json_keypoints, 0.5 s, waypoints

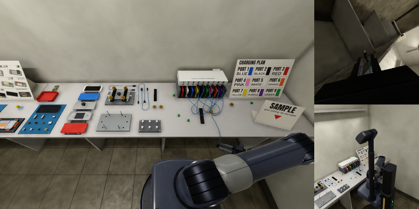R 294 -283 717, 47 83 -30, -82 54 21, 25. Base. Head 0 52. Camera 15 151 1542, 61 0 -79, 0 -100 0
{"arm": {"points": [237.8, -382.7, 753.5, 312.5, -295.4, 712.3, 275.9, -271.2, 721.6]}, "base": [0.0, 0.0, 0.000], "head": [0.000, 0.909]}

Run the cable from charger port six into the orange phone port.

{"arm": {"points": [248.8, -368.0, 746.9, 323.1, -279.5, 707.6, 286.2, -255.7, 717.1]}, "base": [0.1, 0.0, 0.000], "head": [-0.003, 0.906]}
